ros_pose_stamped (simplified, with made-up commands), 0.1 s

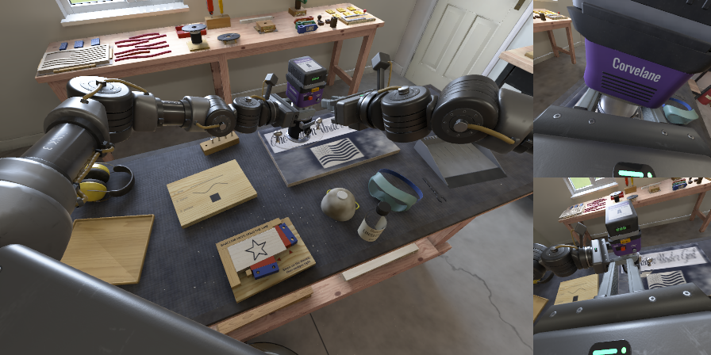R 669 62 323, 63 65 -42, 71 -70 -1, 17. L 776 147 221, 79 -55 -26, -57 -82 1, 61. Base. Head 20 50. Camera 126 26 668, 60 22 -77, 34 -94 0
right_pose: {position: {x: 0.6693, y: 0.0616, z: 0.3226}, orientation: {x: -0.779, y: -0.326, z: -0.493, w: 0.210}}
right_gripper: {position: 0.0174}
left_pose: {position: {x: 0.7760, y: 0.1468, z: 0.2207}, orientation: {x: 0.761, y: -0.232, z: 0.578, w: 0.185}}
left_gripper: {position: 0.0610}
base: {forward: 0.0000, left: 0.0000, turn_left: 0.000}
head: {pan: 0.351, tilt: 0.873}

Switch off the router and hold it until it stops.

right_pose: {position: {x: 0.6926, y: 0.0862, z: 0.3054}, orientation: {x: -0.782, y: -0.322, z: -0.491, w: 0.208}}
left_pose: {position: {x: 0.7738, y: 0.1472, z: 0.2263}, orientation: {x: 0.757, y: -0.231, z: 0.582, w: 0.187}}
left_gripper: {position: 0.0512}
base: {forward: 0.0002, left: 0.0000, turn_left: 0.000}
